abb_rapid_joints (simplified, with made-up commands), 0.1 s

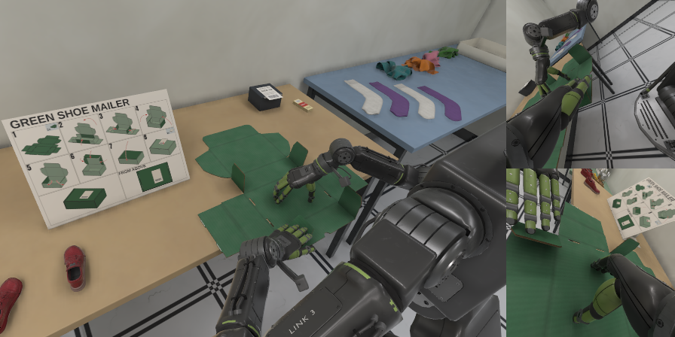R joints 27 19 -46 102 41 -69 -13, 418 8 796, 1 2 -100, 46 89 2, 96, tips 16 -8 123, 21 104 125, 4 107 125, -13 107 122, -28 103 103. L joints -9 67 -32 126 81 -37 -48, 256 179 792, 4 -16 -99, -26 95 -17, 30, tips 55 -104 74, 26 -143 97, 4 -155 101, -18 -145 98, -40 -121 87. Torso joints 432. Base. Camera -10 579 1516, 57 -49 -66, -57 -81 12
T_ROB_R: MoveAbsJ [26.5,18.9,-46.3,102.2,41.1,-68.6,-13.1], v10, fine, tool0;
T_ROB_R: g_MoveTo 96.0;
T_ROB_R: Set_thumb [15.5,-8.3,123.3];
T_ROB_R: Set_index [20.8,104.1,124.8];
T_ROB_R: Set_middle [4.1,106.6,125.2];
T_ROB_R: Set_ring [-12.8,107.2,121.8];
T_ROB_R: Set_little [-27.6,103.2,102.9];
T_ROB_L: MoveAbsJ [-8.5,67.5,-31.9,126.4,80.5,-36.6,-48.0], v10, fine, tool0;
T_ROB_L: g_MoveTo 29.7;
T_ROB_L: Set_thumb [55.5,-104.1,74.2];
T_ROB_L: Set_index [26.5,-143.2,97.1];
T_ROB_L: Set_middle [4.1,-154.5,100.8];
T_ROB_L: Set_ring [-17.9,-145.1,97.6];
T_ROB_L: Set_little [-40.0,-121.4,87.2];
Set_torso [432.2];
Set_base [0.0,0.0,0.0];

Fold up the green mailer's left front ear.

T_ROB_R: MoveAbsJ [26.7,18.7,-47.0,100.9,40.9,-69.9,-13.0], v80, fine, tool0;
T_ROB_R: g_MoveTo 83.6;
T_ROB_R: Set_thumb [15.9,-8.0,123.3];
T_ROB_R: Set_index [20.8,105.9,124.7];
T_ROB_R: Set_middle [5.0,95.3,127.3];
T_ROB_R: Set_ring [-12.8,107.1,121.9];
T_ROB_R: Set_little [-27.8,104.4,102.5];
T_ROB_L: MoveAbsJ [-7.4,61.8,-34.9,123.1,75.7,-37.5,-48.0], v300, fine, tool0;
T_ROB_L: Set_thumb [55.5,-104.4,74.3];
T_ROB_L: Set_index [26.4,-142.6,97.6];
T_ROB_L: Set_middle [4.1,-155.2,100.1];
T_ROB_L: Set_little [-40.2,-123.1,84.6];
